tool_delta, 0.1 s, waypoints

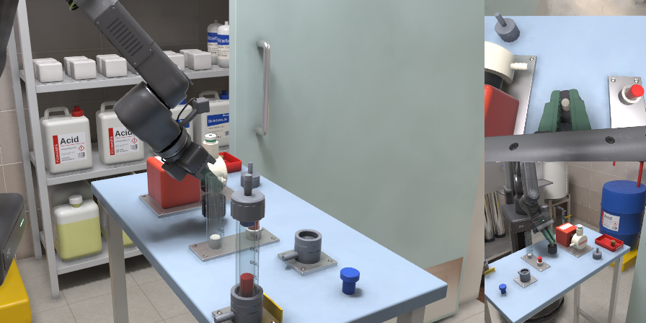R -52 387 997, 53 75 40, 60 0 -80, 10. Camera 470, 0 32 95, 100 -1 0

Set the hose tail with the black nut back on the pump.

R508499493500500499490
